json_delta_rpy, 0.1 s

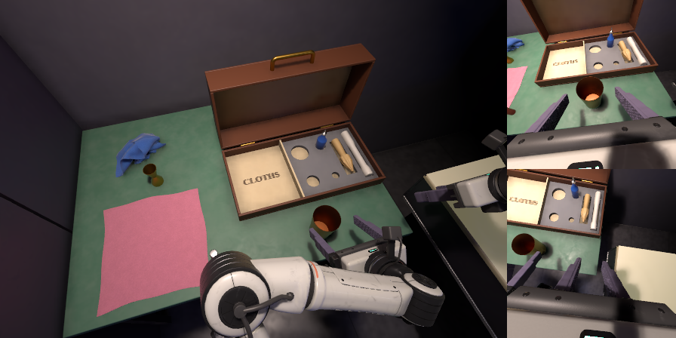R 518 -158 1021, 36 9 -93, 24 -97 0, 50. L 467 66 944, 70 18 -69, 25 -97 0, 113. Base. Camera 253 280 1584, 53 -1 -85, -3 -100 -1

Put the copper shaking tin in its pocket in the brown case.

{"left": {"position": {"x": -1.1, "y": -0.2, "z": -1.1}}}
